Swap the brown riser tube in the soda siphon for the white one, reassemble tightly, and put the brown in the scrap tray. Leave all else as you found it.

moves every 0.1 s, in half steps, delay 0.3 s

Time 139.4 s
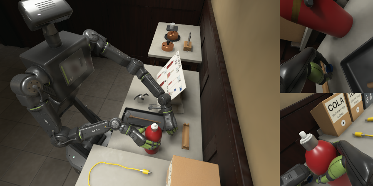C546 R520710359585543530534500406090t515493624i521602625m504595626r487597622l472599605e397700352 L553732382542591496509500600013t515474624i515435625m507456567r490460559l479460554e491667463

hold
L497468500e512482511
L496434499
L491408498500506500500t501493498i501507498r500499499
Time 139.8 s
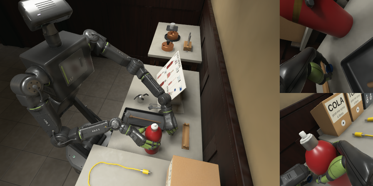C546 R520710359585543530534500406090t515493624i521602625m504595626r487597622l472599605e397700352 L553732382542591496509500600013t515474624i515435625m507456565r490459558l478459552e491667463

L486398495500512500500t501494499
L485390492500516500500t501493498
L484390491502518501500t500491498i501508498
L482392490502520501500t500489498i501509498m500499499r500499499l500499499
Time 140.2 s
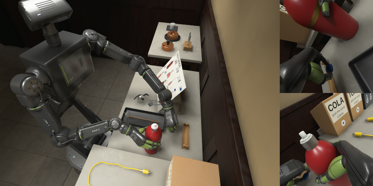C546 R520710359585543530534500406090t515493624i521602625m504595626r487597622l472599605e397700352 L553721382542591496510500599013t515474624i515435625m507456565r490458558l478459552e494662468

L482392490500520500500t501488497i502511497e518448500
L482392490500518500500t501487497i502513496m500499498
L482392490500518500500t501486497i502515496r500500499
L473404485500518500500t501489497i501512496
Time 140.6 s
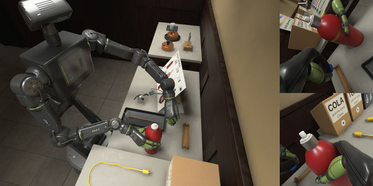C546 R520710359585543530534500406090t515493624i521602625m504595626r487597622l472599605e397700352 L549697380541591490523500597013t515474624i515435625m507456565r490458557l478459552e498653471

L463420478502518501500t501493499i501507498
L447446467502518501500t501494499i501505499m500500501
L430472455500518500500r500500501
L419492450500518500500m499501502l501500501
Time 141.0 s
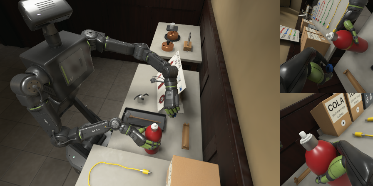C546 R520710359585543530534500406090t515493624i521602625m504595626r487597622l472599605e397700352 L545675377540590484536500593013t515473624i515436625m507455563r490457556l478458551e501643470

L414502449499516502500t501494499
L427508455499514502500e495506472
L444508467500512500500e496502478
L469504484
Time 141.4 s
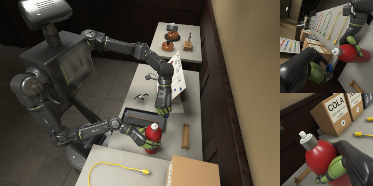C546 R520710359585543530534500406090t515493624i521602625m504595626r487597622l472599605e397700352 L532668368537590480549500587014t515474624i515434626m507455564r490457557l478458551e502641465

L488500495
L499498502499500502500
hold
L499500502
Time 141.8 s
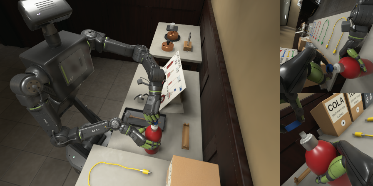C546 R520710359585543530534500406090t515493624i521602625m504595626r487597622l472599605e397699352 L520670360536591477556499583013t515474624i515434626m506456565r490457557l479458552e501641460

L502506501498500499500
L502514501
Rt501539501r500493501 L502516501498500499500
L502514501
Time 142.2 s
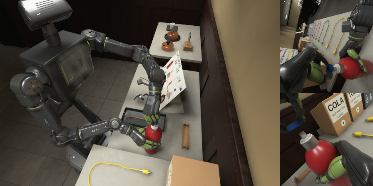C546 R520710359585543530534500406090t515493624i521602625m504595626r487597622l472599605e397699352 L520670360535591476556500583013t515474624i515434626m506456565r490457557l479458552e501642460

L500512500
L497514500
L496514502
L495512503
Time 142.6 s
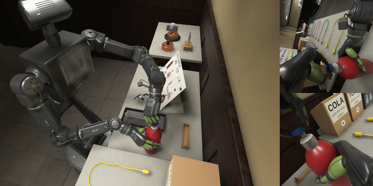C546 R520710359585543530534500406090t515493624i521602625m504595626r487597622l472599605e397699352 L520673360536590475556501583013t515474624i515434626m506456565r490457557l479458552e500644461

L496506502
hold
hold
Lt500497499i500503499
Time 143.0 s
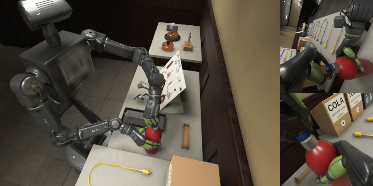C546 R520710359585543530534500406090t515493624i521602625m504595626r487597622l472599605e397699352 L520677360536590475556501583013t515474624i515434626m506456565r490457557l479458552e500646461

Lt500499500i500500501
Lt500502500i500498500
Lt500504500i500496500
Lt500510500i500490499m500500502r500500502l500501502
Lt500508500m500499504r500502504l500502504
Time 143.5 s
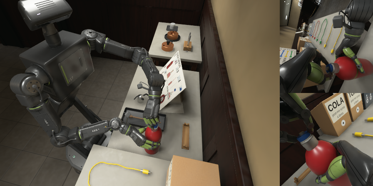C546 R520710359585543530534500406090t515493624i521602625m504595626r487597622l472599605e397699352 L520677360536590475556501583015t515474624i515433626m506456565r490457557l479458552e500646461

Lt500505500i500494500m500501507r500500504l500500503
Lt500501500m500501507r500502506l500500503
L499488502l500500503
L499470502m500500503l500501502
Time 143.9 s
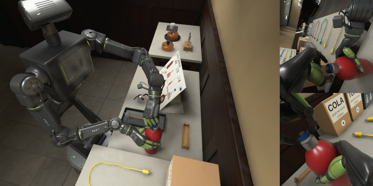C546 R520710359585543530534500406090t515493624i521602625m504595626r487597622l472599605e397699352 L520677360536590475556501583028t515483624i515424625m506455567r490458560l479460555e500646461

L496458507r500500502
L494456522l500500501
L492466533l500500501
L493478536
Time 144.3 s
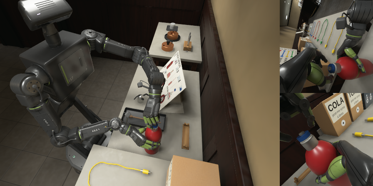C546 R520710359585543530534500406090t515493624i521602625m504595626r487597622l472599605e397699352 L520673360536590475556501583028t515483624i515423626m506457574r490460565l478460558e500645461

L493488529
Ll501501501
hold
hold
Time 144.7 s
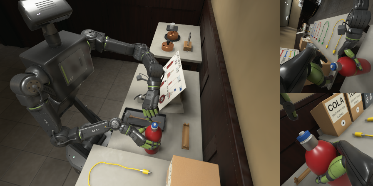C546 R520710359585543530534500406090t515493624i521602625m504595626r487597622l472599605e397699352 L519667366536590475556501583028t515483624i515423626m506457574r490459566l478460559e501642466

hold
L499496502
Lt500503501i500496501m500500505r500501501
Lt500512501i502486501m499497520r500502512l500501504
Lt500522500i504478500m498476542r498493537l500499526
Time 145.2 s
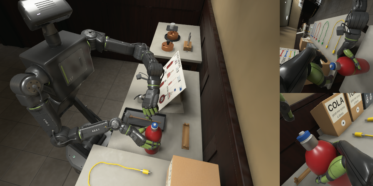C546 R520710359585543530534500406090t515493624i521602625m504595626r487597622l472599605e397699352 L519667367536590475556501583028t515483624i515423626m506457574r490460566l479461559e501642468

Lt500525498i503477498m498445545r496456553l497476546
Lt500519497i502485497m499447530r496439543l492441540
Li503492498m500461510r498446519l493436517
Lm500482500r501469501l496458498
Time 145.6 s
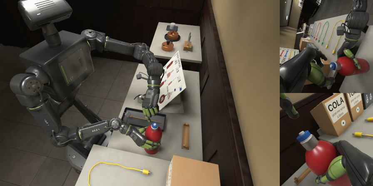C546 R520710359585543530534500406090t515493624i521602625m504595626r487597622l472599605e397699352 L519667367536590475556501583046t515494626i517410627m505454595r490462580l479463566e501642468

Li502497499r501486498l500484494
Ll500495497
hold
hold
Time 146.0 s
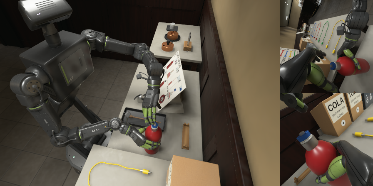C546 R520710359585543530534500406090t515493624i521602625m504595626r487597622l472599605e397699352 L519667367536590475556501583096t515512623i521396625m504398626r487400623l472400605e501642468

hold
hold
Ll500501501
hold
Ll500500501
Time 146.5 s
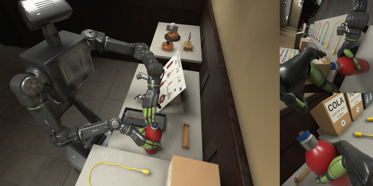C546 R520710359585543530534500406090t515493624i521602625m504595626r487597622l472599605e397699352 L519667367536590475556501583096t515513623i521397625m504394625r487393622l472395602e501642468

hold
L496498517500498500500t500482502i500511500m500512500r500512500l500508504
L489498546502496504500l500510505
L485500575503494508500i500512500m500512500r500511500l500510505e500498567
L482504593506492511500t500491500i500510500m500512500r500511500l500507503
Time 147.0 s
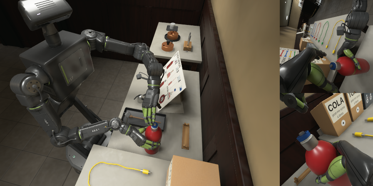C546 R520710359585543530534500406090t515493624i521602625m504595626r487597622l472599605e397699352 L519667367536590475556501583096t515512623i521397625m504394625r487393622l472397603e501642468

L482512603506490511500t500498500i500502500m500502500r500508500
L480522602505490512500t501492500i500505500m500503500r500508500l500505501
L481534598507492514500t500499500i500499500
L482542593507492514500t500494500i500503500m500504500
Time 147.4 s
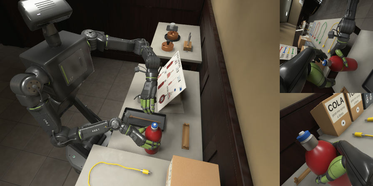C546 R520710359585543530534500406090t515493624i521602625m504595626r487597622l472599605e397700352 L515668384532593480551501586066t515493625i521412626m504411625r487410622l472409609e501642481

L482550591507490514500t500501500m500504500
L482554591505490512500t500497500m500501500
L482558591506492511500t500492499i500505500m500502500
L482558591508492512500t500502500i500501500
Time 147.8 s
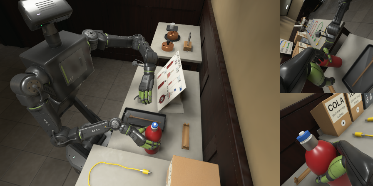C546 R520710359585543530534500406090t515493624i521602625m504595626r487597622l472599605e397700352 L511676405524596485545502589060t515489625i521414626m504413625r487415622l472413609e495645501

L482558591507490514500
L483558589505490512500i500498500
L482558588506490511500
L482558588508490512500
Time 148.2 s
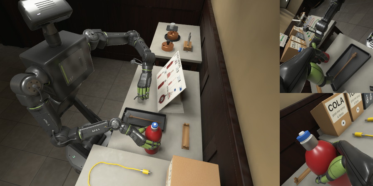C546 R520710359585543530534499406090t515493624i521602625m504595626r487597622l472599605e397700352 L508689425516598491539502592055t515486625i521417626m504415625r487415622l472413609e486646518

L483560583507492514500
L487564573505492512500
L491564553505492510500
L493560529505494507500
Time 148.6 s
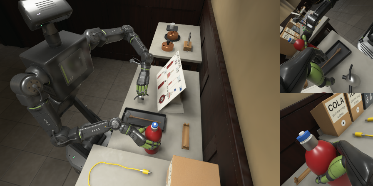C546 R520710359585543530534499406090t515493624i521602625m504595626r487597622l472599605e397700352 L504703445508600496531501595060t515491625i521416626m504415625r487415622l472413609e475642531

L495544509503496505500e507510492
L497518500
hold
hold
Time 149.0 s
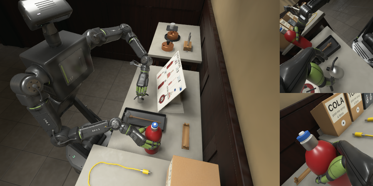C546 R520710359585543530534499406090t515493624i521602625m504595626r487597622l472599605e397700352 L502716455500600499527501596060t515491625i521416626m504415625r487415622l472413609e471642534

L503522497501502498500r500501500l500501500
L507546495501504498500t500496500i500502500m500501500
L505558497t500501500i500499500m500501500
L501560498t500495500i500503500m500502500
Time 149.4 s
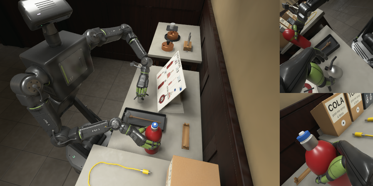C546 R520710359585543530534500406090t515493624i521602625m504595626r487597622l472599605e397700352 L502718455500600500526500597060t515491625i521416626m504415625r487415622l472413609e471642534

L496556499t500501500i500500499m500501500
L496546499i500501500
L497524500i500499500
hold
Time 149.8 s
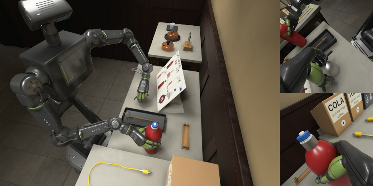C546 R520710359585543530534500406090t515493624i521602625m504595626r487597622l472599605e397700352 L504731454500600500528500596056t515489625i521417626m504416625r487416622l472414609e473649530

L500498500500500500500
Lt500495500i500506500m500506500r500506500l500505500
Lt500489500i500512500m500512500r500512500l500511500
Li500512500m500512500r500512500l500511500
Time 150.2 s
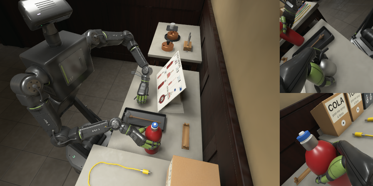C546 R520710359585543530534500406090t515493624i521602625m504595626r487597622l472599605e397700352 L503736454500600500528500596058t515490625i521417625m504417625r487416622l472414609e473652528

Lt500489500i500501500m500511500r500511500l500511500
Lt501494498i500503499m500501499r500504500l501504500
Lt502479495i500510498m500503498
Lt503467490i499518496m500507497
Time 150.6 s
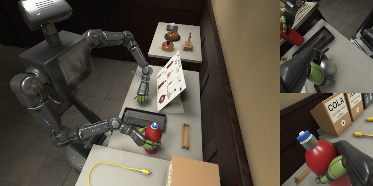C546 R520710359585543530534500406090t515493624i521602625m504595626r487597622l472599605e397700352 L504736454500600500528500596044t515484625i521425626m504426626r487427622l472425609e473652528

Lt503464489i499520496m500510497
L497494497t503465489i499523495m501513497r500502500l500502500
L497480497m501513496
L498466499t502466489i499524494m501514496
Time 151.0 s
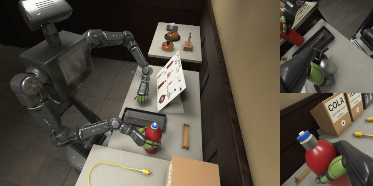C546 R520710359585543530534500406090t515493624i521602625m504595626r487597622l472599605e397700352 L504736454500600500528500596041t516481624i521424625m503425625r487430622l473428609e473652528

L500462500
L497466500
L497478500
L498490499
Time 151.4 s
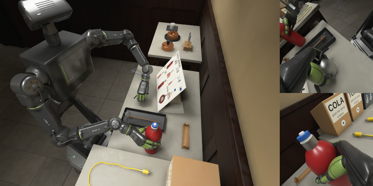C546 R520710359585543530534500406090t515493624i521602625m504595626r487597622l472599605e397700352 L504732454500600500528500596041t515481624i522424626m504425626r487432622l473430609e473650529

hold
hold
hold
hold
hold
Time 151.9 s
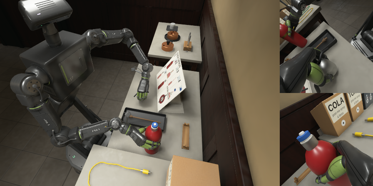C546 R520710359585543530534500406090t515493624i521602625m504595626r487597622l472599605e397700352 L504729454500600500528500596041t515481624i521424626m503425626r487432622l473430609e473648530

L497498497
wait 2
L497496500
hold
L498482499
L498456496
L502432483500498500500
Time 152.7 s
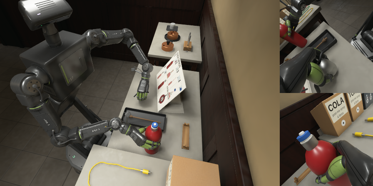C546 R520710359585543530534500406090t515493624i521602625m504595626r487597622l472599605e397700352 L503729454500600500528500596041t515481624i521424626m503425626r487432622l473430609e473648530

L504424461500492500500
L509422441500488500500
L511428427500486500500e529496475
L513430421500486500500
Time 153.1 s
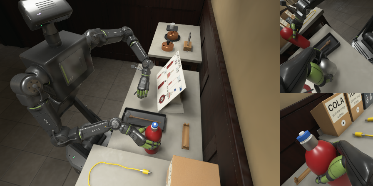C546 R520710359585543530534499406090t515493624i521602625m504595626r487597622l472599605e397700352 L504719452500600500526500596041t515481624i521424626m503425626r487432622l473430609e473646531

L513432418500484500500
L513432418500484500500
L512430420501484498500
L512430420500484497500
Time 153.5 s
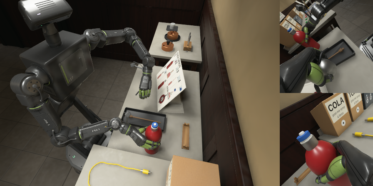C546 R520710359585543530534500406090t515493624i521602625m504595626r487597622l472599605e397700352 L507704436500600500516500599041t515481624i521424626m503425626r487432622l473430609e479645526

L512432420498484499500
L512432420500484500500
L512430420500484500500
L513432418498484499500
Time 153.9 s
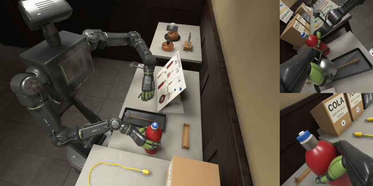C546 R520710359585543530534500406090t515493624i521602625m504595626r487597622l472599605e397700352 L510690419500600500504500600041t515481624i521424626m503425626r487432622l473430609e488646515

L512432420498486499500
L511438417501486498500
L513448416501484498500e525470416
L512462410498484499500
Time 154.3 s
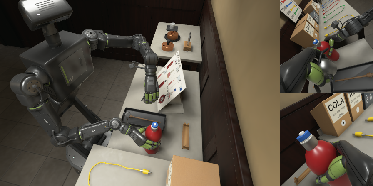C546 R520710359585543530534500406090t515493624i521602625m504595626r487597622l472599605e397700352 L513675402500600500493500600041t515481624i521424626m503425626r487432622l473430609e496644500

L515478407498484499500
L513492403498484499500
L513502403498486499500
L512506413500488497500
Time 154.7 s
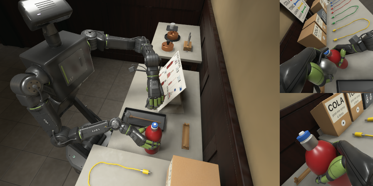C546 R520710359585543530534500406090t515493624i521602625m504595626r487597622l472599605e397700352 L516666383500600500481500598041t515481624i521424626m503425626r487432622l473430609e502638481

L509508431500488497500
L507506456498492499500
hold
hold
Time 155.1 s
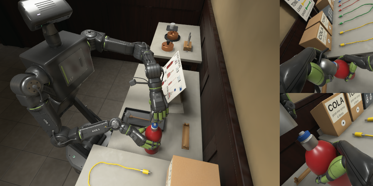C546 R520710359585543530534500406090t515493624i521602625m504595626r487596622l472599605e397700352 L520667363500600501471499596041t515481624i521424626m503425626r487432622l473430609e502636461

hold
L499498502
L499502502
L497512503497500500500
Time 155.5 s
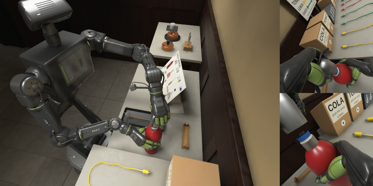C546 R520710359585543530534500406090t515493624i521602625m504595627r487596622l472599605e397700352 L521668359500600500469500595041t515481624i521424626m503425626r487432622l473430609e501636455

L498518506
L498522506
L496524502
L497524500e499508502
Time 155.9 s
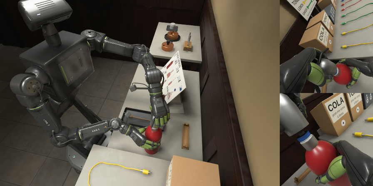C546 R520710359585543530534500406090t515493624i521602625m504595627r487596622l472599605e397700352 L521670359500600499469501595041t515481624i521424626m503425626r487432622l473430609e501637456

L497524500e499506502
L497522500
L497518500
L499506502
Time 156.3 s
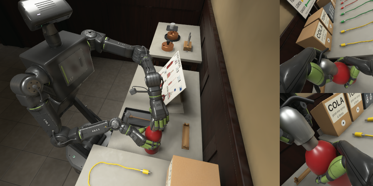C546 R520710359585543530534500406090t515493624i521602625m504595627r487596622l472599605e397700352 L521675360500600499469501595041t515481624i521424626m503425626r487432622l473430609e500640457

hold
hold
L497500500501516498500
L497500500503534500500
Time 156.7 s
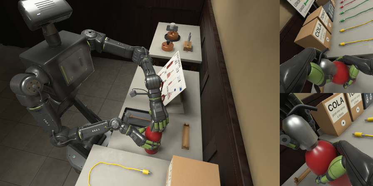C546 R520710359585543531534500406090t515493624i521602625m504595627r487596622l472599605e397699352 L520678360500600499469501595041t515481624i521424625m503425626r487432622l473430609e500642457

L499500502503558500500
L499500502503578500500
L499500502500568500500t501482496i499512498m501507498
L497500500500536500500t499500500i500500501m500500501
